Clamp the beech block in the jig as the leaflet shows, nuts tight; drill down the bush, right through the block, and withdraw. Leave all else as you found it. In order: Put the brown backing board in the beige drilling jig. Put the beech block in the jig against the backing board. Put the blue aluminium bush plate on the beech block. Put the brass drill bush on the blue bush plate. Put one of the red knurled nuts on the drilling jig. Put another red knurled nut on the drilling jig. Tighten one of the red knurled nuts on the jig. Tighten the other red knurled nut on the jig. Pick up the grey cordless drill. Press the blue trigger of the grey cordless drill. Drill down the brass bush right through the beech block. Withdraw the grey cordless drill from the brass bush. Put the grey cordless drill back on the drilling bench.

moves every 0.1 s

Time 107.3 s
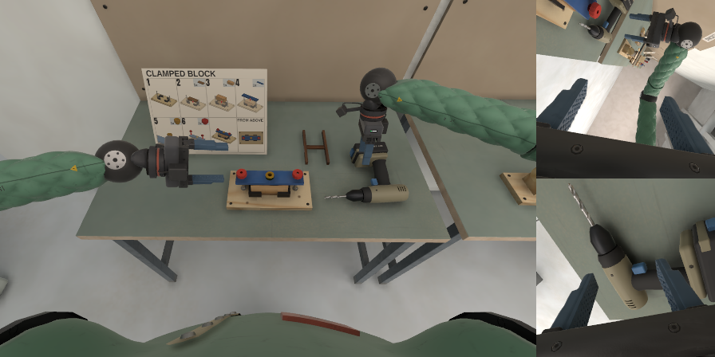C554 R576649378507595469508531595066e666586311 L475614344595526520520406528083e313580274 E500554

R525504506491453515500
R525503506491453516500 L501497498500500498500
R525503507490453517500
R524503506490454517500
R523503506490455517500 L501499499
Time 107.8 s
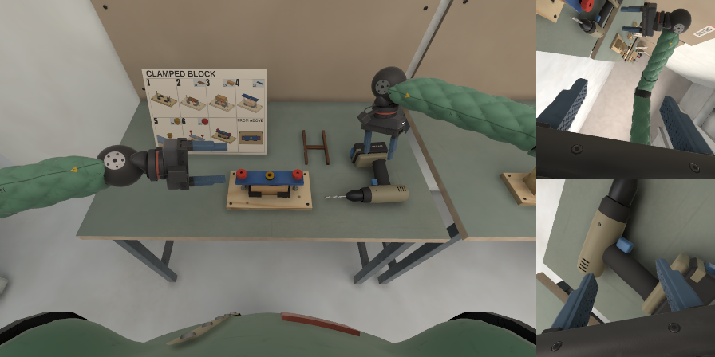C554 R589652382510591459427534559066e667584310 L475614343596521520515405528083e313583272 E500554

R520502505491460515500
R516501504493468512500e496495508
R512500502495477508500e497489509
R508500501497486505500e497488509
R503499500
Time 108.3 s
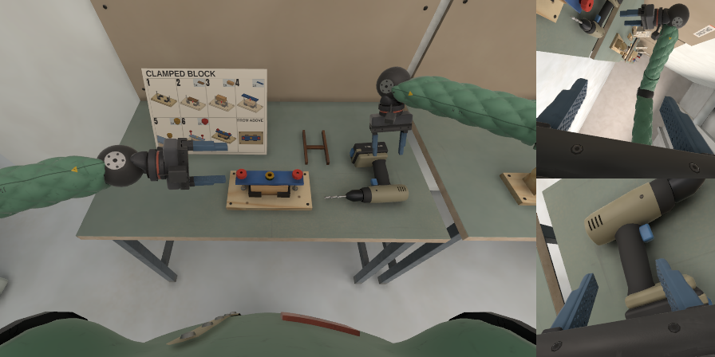C555 R597653384515588455403521509066e667580312 L475614343596521520515405528083e313583272 E500554

hold
hold
hold
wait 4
R500507498500499500500
R501515496
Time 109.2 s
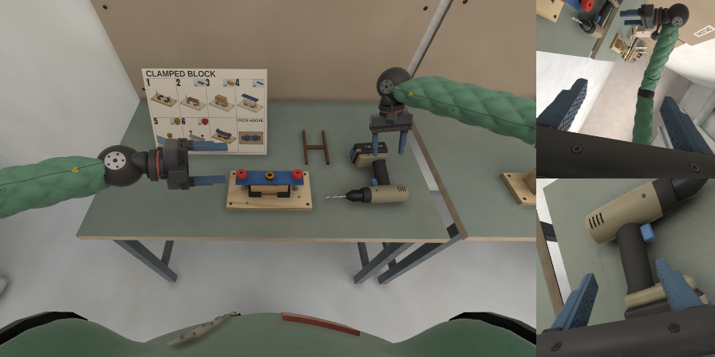C554 R597654384515588455402521508066e667580312 L475614343596521520515405528083e313583272 E500554

R502523494 L501500499
R502527493
R502528492
R502525493
R502522493
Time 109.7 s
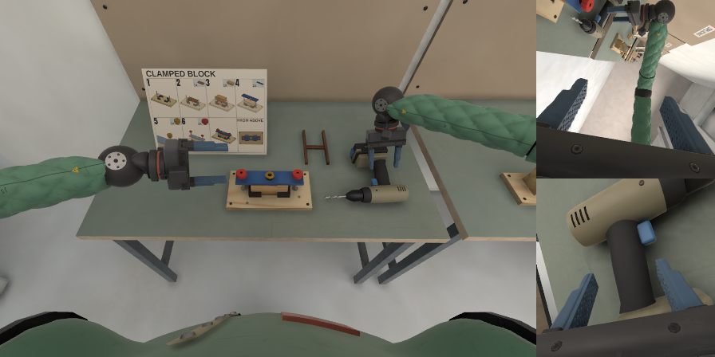C555 R598668381515588455403521508066e667585311 L476614343596521520515405528083e313583272 E500554

R501520494
R502517495
R502515495
R501508497
hold
